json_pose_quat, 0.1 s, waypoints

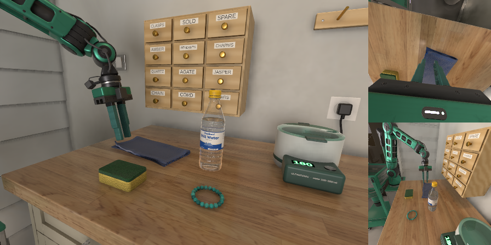R 645 -326 47, 1 -24 -97, 100 4 0, 28. Camera 199 -765 233, 88 41 -22, 43 -90 3
{"arm": {"position": [0.645, -0.326, 0.047], "rotation": [0.086, 0.686, 0.717, -0.084], "gripper": 0.028}}

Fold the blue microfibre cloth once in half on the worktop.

{"arm": {"position": [0.644, -0.310, 0.064], "rotation": [0.088, 0.686, 0.717, -0.087]}}
